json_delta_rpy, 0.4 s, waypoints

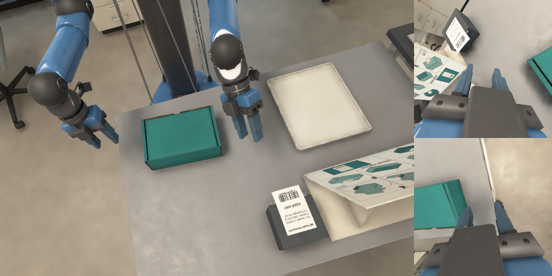R 478 -215 133, 14 14 -98, -1 -99 -14, 47. L 566 184 152, 62 12 -77, -58 -58 -56, 43. Base. Camera 862 73 805, -43 0 -90, 19 98 -10

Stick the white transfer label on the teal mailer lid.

{"right": {"position": {"x": -0.1, "y": 0.0, "z": 0.0}}, "left": {"position": {"x": 57.8, "y": 42.1, "z": -10.4}, "rotation": {"roll": 16.8, "pitch": -7.9, "yaw": -18.1}}}
